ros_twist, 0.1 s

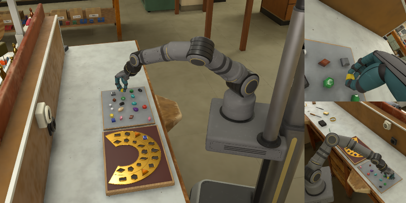R 595 -43 34, 0 0 -100, 90 -43 0, 10, tips 13 27 104, 20 50 105, 5 50 105. Base. Camera 155 1106 808, 20 -79 -57, -97 -23 -3

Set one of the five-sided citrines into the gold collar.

twist: {linear: {x: -0.051, y: 0.149, z: 0.053}, angular: {x: 0.01, y: -0.01, z: 0.09}}
gripper: {position: 0.000}
thumb: {thumb_x: 0.000, thumb_y: 0.000, thumb_z: 0.000}
index: {index_x: 0.000, index_y: 0.000, index_z: 0.000}
middle: {middle_x: 0.000, middle_y: 0.000, middle_z: 0.000}
cmd_vel: {linear: {x: 0.000, y: 0.000}, angular: {z: 0.00}}
